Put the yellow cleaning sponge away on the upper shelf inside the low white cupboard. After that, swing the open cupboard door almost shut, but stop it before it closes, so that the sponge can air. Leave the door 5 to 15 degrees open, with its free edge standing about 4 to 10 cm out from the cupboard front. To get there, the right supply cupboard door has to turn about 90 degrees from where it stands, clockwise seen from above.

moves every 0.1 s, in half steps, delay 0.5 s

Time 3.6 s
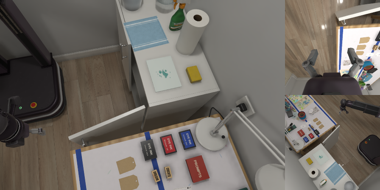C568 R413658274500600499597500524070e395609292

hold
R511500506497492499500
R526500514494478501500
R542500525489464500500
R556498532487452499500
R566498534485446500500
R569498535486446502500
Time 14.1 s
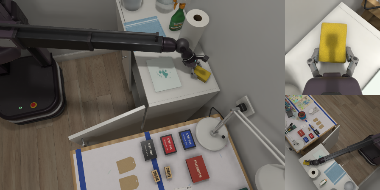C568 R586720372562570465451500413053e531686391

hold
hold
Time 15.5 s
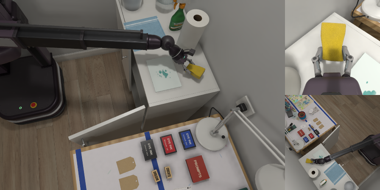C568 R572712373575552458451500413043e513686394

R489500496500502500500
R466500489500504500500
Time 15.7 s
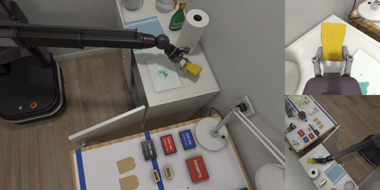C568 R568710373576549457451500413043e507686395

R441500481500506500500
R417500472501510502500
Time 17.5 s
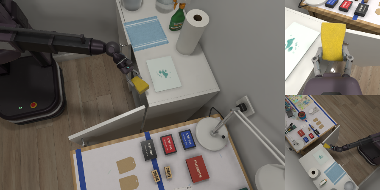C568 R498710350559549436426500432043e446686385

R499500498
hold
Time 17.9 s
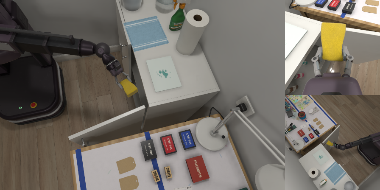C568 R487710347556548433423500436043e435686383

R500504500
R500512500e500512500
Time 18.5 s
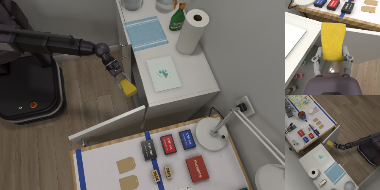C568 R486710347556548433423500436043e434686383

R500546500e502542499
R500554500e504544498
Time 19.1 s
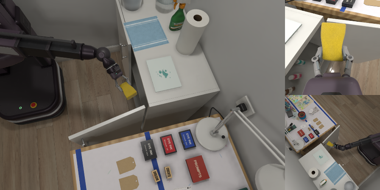C568 R486720347556549433423500436043e434695383

R500552500e502542499
R500550500e502542499
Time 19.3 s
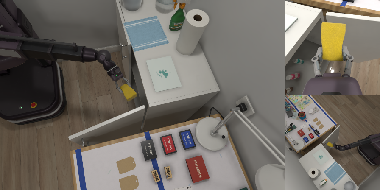C568 R486725347555550433423500436043e434700383

R500550500e502544499
R500550500e502542499
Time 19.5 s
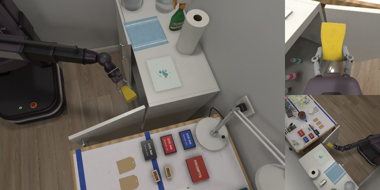C568 R486730347555550433423500436043e435705383

R500550500e502542499
R500550500e502542499
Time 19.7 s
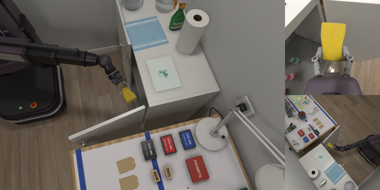C568 R486736347555550433423500436043e434710383

R500548500e500542500
R500548500e500542500
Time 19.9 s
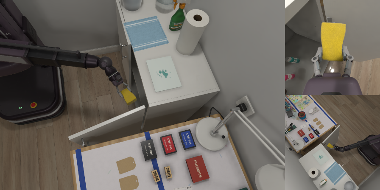C568 R486741347555550433423500436043e435715383

R500550500e502542499
R500550500e502542499
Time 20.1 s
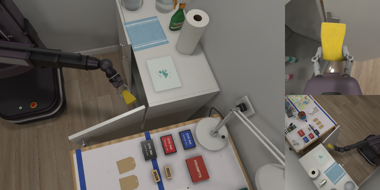C568 R486746347555550433423500436043e435720383

R500550500e502544499
R500550500e502544499
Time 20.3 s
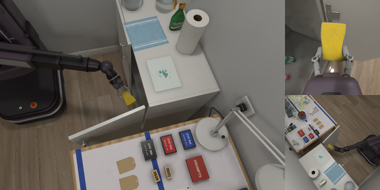C568 R486751347555550433423500436043e435725383

R500550500e502544499
R500550500e500542500
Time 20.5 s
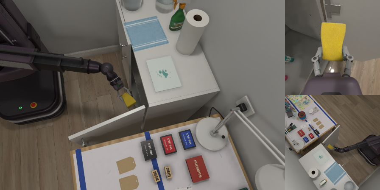C568 R486755347555550433423500436043e434730383

R500552500e502542499
R500548500e500542500
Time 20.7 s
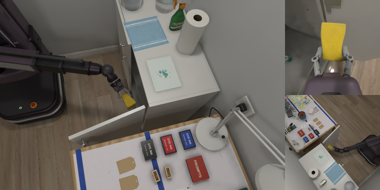C568 R486760347555550433423500436043e435735383

R499550498e500544500
R500548500e500542500
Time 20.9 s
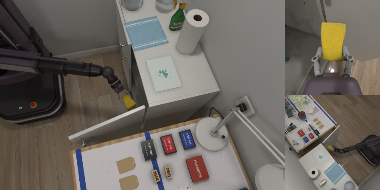C568 R486765347555550433423500436043e435740383

R500550500e502542499
R500550500e502542499
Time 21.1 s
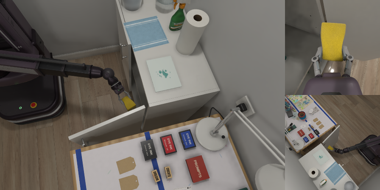C568 R486771347555550433423500436043e435745383

R500550500e502542499
R500550500e502542499
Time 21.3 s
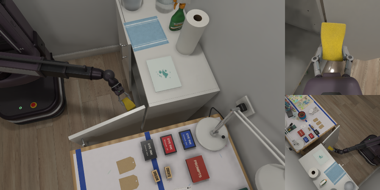C568 R486775347555550433423500436043e435750383

R500548500e500542500
R500542500e498542501
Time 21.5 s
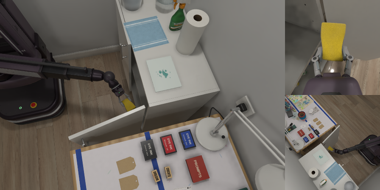C568 R486780347555550433423500436043e435755383

R500534500e499540503
R500524500e498526501
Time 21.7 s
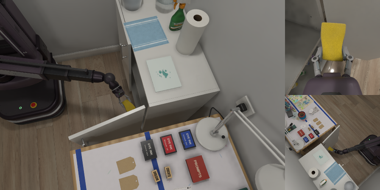C568 R486785347555550433423500436043e435760383

R500514500e500514500
R500506500
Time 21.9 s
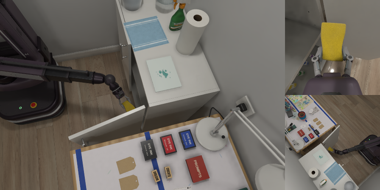C568 R486790347555550433423500436043e435765383

hold
hold
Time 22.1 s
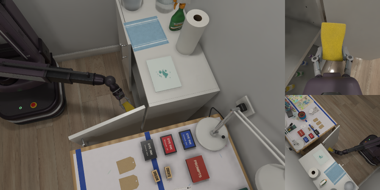C568 R486795347556549433423500437043e434770383

hold
R525504506501496502500
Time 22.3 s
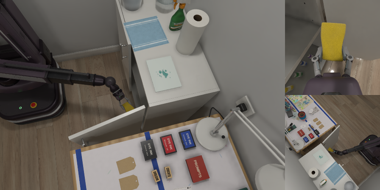C568 R486797347556548432423500437043e434773383

R553506515502492504500
R580510525504488505500
R593510530504484505500
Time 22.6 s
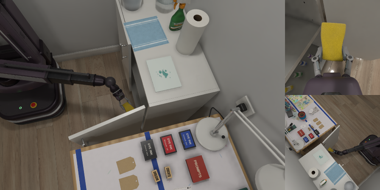C568 R486797347556548433423500436043e434774383

R600510532504482505500
R600508532503482503500
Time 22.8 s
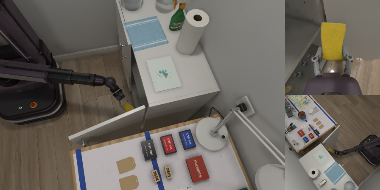C568 R487797347556549433423500436043e434774383

R601508533503482503500
R595508531504484505500
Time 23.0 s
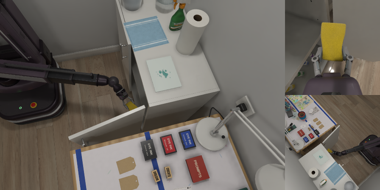C568 R494798349557550435425499433043e439774384

R582516526508488507500
R562524520512492512500
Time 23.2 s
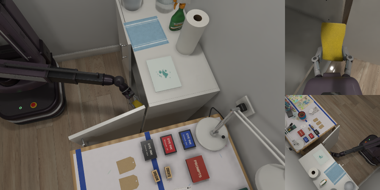C568 R505799353560553440430499429043e448774385

R539526513513496514500
R519524509511498515500
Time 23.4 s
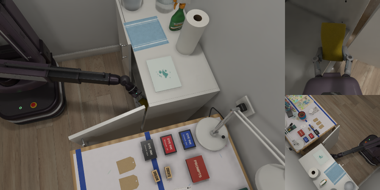C568 R516800356563554445435499424043e458774386

R509518505508498512500
R505512502505498506500
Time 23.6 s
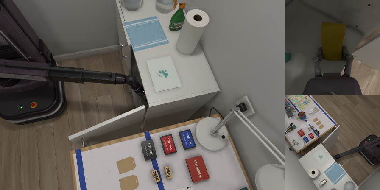C568 R527801360565557450439499421043e468774387

R503506501503500503500
hold
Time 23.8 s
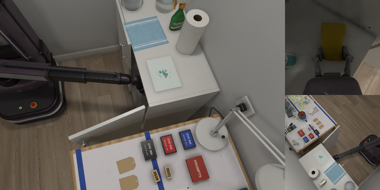C568 R533804362563562454441500419043e476774387

hold
R500500500500500500527
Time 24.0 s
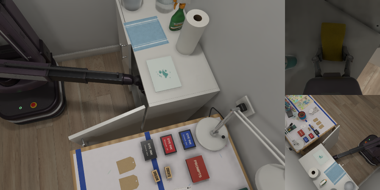C568 R534807362560567457441500419043e480774386

hold
hold
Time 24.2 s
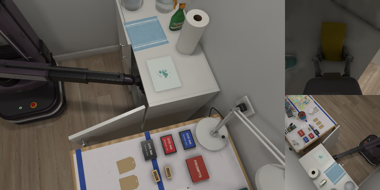C568 R535808362559569458442500419043e481774386

R502500499
hold
hold
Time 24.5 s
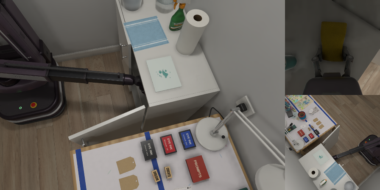C568 R535808363559569458442500419043e481774386

R496498502
R483492510496500495500
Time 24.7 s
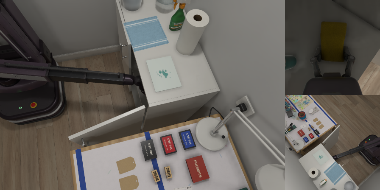C568 R535808363559569458442500419052e481774386

R464482523493500490500
R444474532489500485500
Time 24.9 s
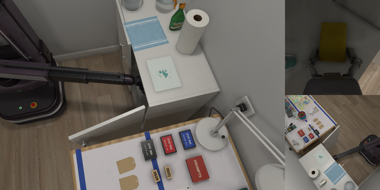C568 R535808363559569458442500419067e481774386

R429470532487500482500
R413474517488500483500
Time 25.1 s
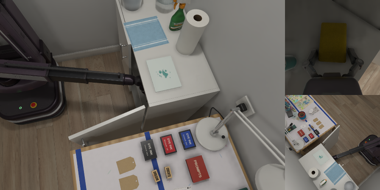C568 R535808363559569458442500419070e481774386

R411478503490500487500
R446486498494500492500
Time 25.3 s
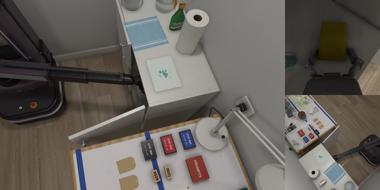C568 R533807363559568457442500419070e479774387

R485496500
hold
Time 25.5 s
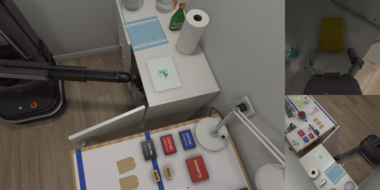C568 R527804367563563455442500419070e472774391

hold
R480508485507506501500
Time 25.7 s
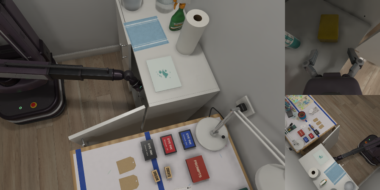C568 R518801369567557452442500419070e460774394

R457516469516512501493
R438522456523516503500
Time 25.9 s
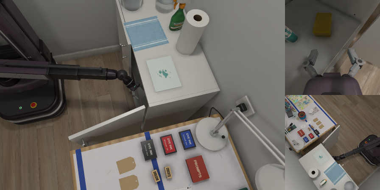C568 R511800369569553451442500419070e452774395

R426526448528520503489
R421528446529524502500
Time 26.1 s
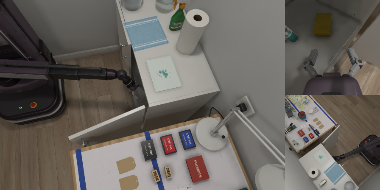C568 R511800369569553451442500419070e452774395

R421528448530524504495
R421526452530522504500
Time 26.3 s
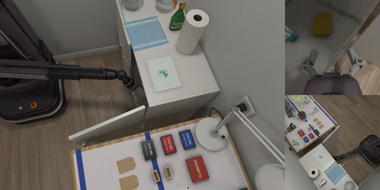C568 R509800368568554450440501420070e451774394

R422524454530522504495
R423524456530524504500
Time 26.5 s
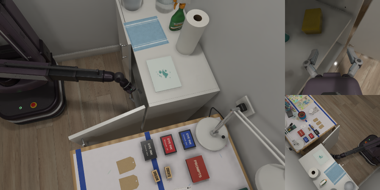C568 R505802365565558451437506423068e447774389

R424524458529524502495
R427520461528522503500
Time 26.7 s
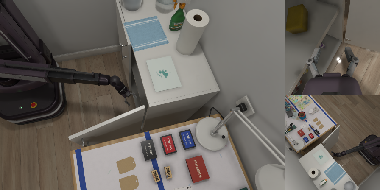C568 R494806357560565453429515431059e440774383

R427518461528522505495
R429518464529524502500
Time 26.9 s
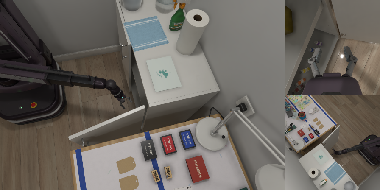C568 R485809352555571456423522440054e434774377

R430516466529524502495
R432514467529522502500
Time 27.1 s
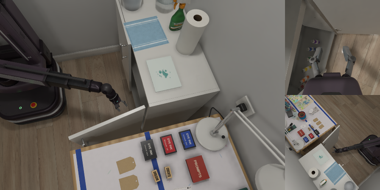C568 R477811347550577460418528450050e428774372

R432512467529522502495
R433510469529524502500
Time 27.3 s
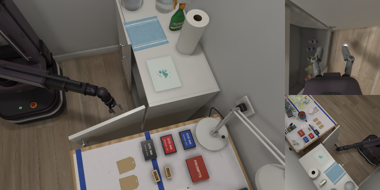C568 R468814342547581464414532460046e421774366

R436508470529524502495
R438506471529522500500
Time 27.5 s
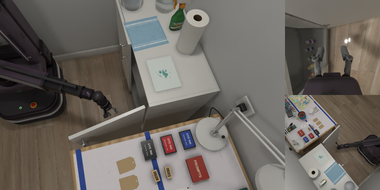C568 R460816338543585470411535472042e415774360

R440504470530522499495
R442502469530522499500
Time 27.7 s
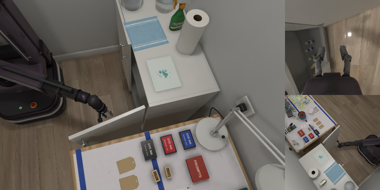C568 R453817334540589476409537484037e410774355

R445500470529522500495
R445498470530522498500
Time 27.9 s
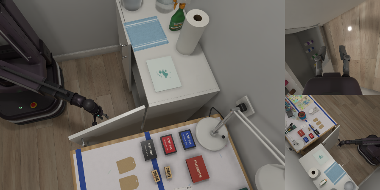C568 R445818331538591483408538497033e404774349

R447494471530522498495
R448492469530522498500
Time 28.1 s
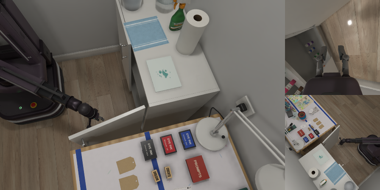C568 R438819327537592490408538509028e398774344

R452490467530520498494
R453488464531520495500
